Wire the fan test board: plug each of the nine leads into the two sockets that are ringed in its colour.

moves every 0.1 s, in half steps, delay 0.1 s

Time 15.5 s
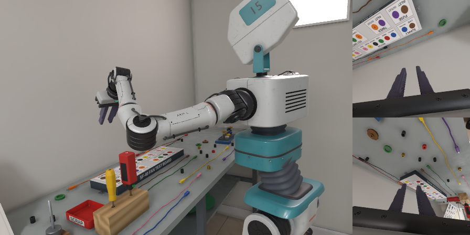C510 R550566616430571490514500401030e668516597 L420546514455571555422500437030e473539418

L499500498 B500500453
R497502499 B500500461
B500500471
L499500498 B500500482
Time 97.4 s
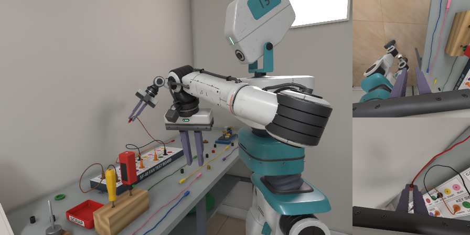C510 R432557581437575480573566518011e545526607 L511568425510596527406500535024e551521350

R501506413548450511500e475494485
R501510413547450509500
R504518416547450509500
R504526421546448510500
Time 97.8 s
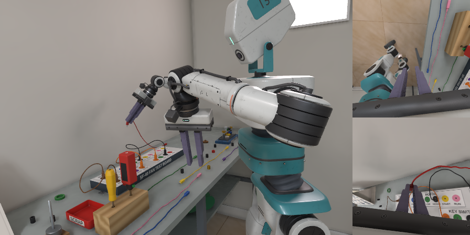C510 R432558564438577485555557560011e541525604 L512568425510596527406500535024e551522350

R505538430544448511500
R502550441543448514500
R501560455544446515500e496512498
R500568469543446517500e501514502
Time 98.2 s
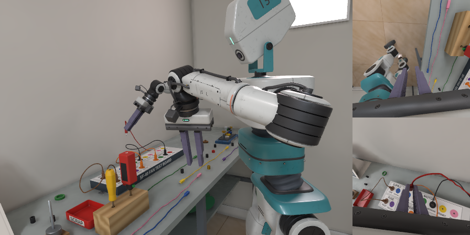C510 R433568547436575486514529595011e536527601 L512568425510596527406500535024e551522350

R502582480538452517500e508524505
R501594486532458518500e508532505
R501594490519474512500
R501584497508490505500
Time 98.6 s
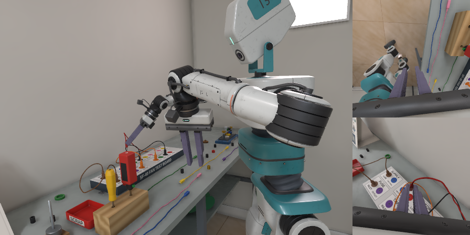C510 R433587542432571483478502598011e537533602 L512568425510596527406500535024e551522350

R500564500
R500542500
R500522500
hold
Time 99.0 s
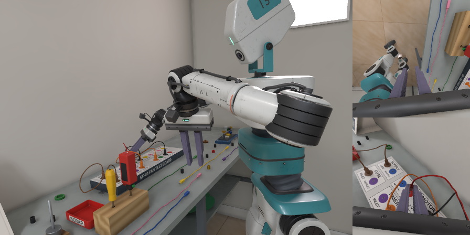C510 R433599542431570483476500597011e536537601 L512568425510596527406500534024e551522350

hold
hold
hold
R503504501
R504510502
